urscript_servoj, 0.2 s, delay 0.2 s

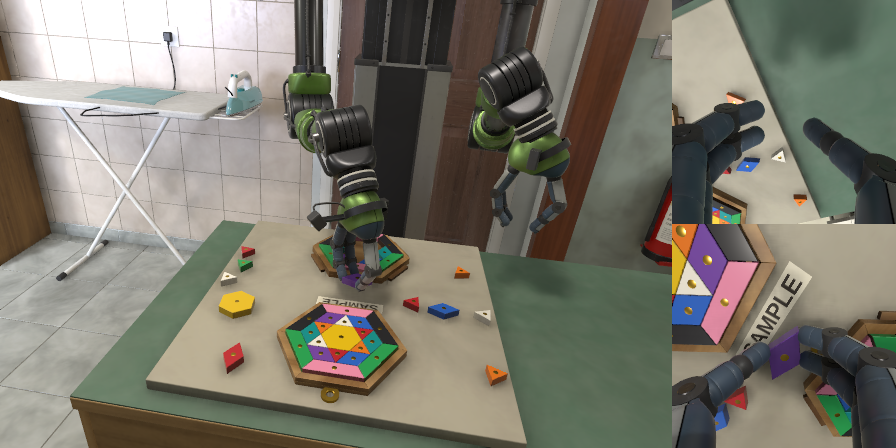R joints -20 7 100 11 -68 162, 533 -36 893, 0 -1 -100, -80 -60 1, 21, tips 0 -20 145, 12 19 146, -12 19 146. L joints -9 -5 128 -40 -105 -123, 423 233 979, 0 0 -100, 44 90 0, 31, tips 0 24 146, 12 -24 147, -12 -23 147. Torso joints 684. Base. Camera 1164 6 1307, -89 -11 -45, -15 99 5
servoj([-0.3501, 0.1169, 1.7395, 0.1972, -1.1923, 2.8342]) # right
rq_move(212) # right
set_thumb([0.000, -0.020, 0.145]) # right
set_index([0.012, 0.019, 0.146]) # right
set_middle([-0.012, 0.019, 0.146]) # right
servoj([-0.1636, -0.0849, 2.2308, -0.6912, -1.8360, -2.1550]) # left
rq_move(193) # left
set_thumb([0.000, 0.024, 0.146]) # left
set_index([0.012, -0.024, 0.147]) # left
set_middle([-0.012, -0.023, 0.147]) # left
set_torso([0.684])
set_base([0.000, 0.000, 0.0000])

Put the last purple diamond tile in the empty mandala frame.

servoj([-0.4292, -0.0750, 2.0041, 0.2306, -1.4097, 2.6889]) # right
rq_move(241) # right
set_thumb([0.000, -0.013, 0.143]) # right
set_index([0.012, 0.013, 0.145]) # right
set_middle([-0.012, 0.013, 0.145]) # right
set_base([0.000, 0.000, 0.0002])
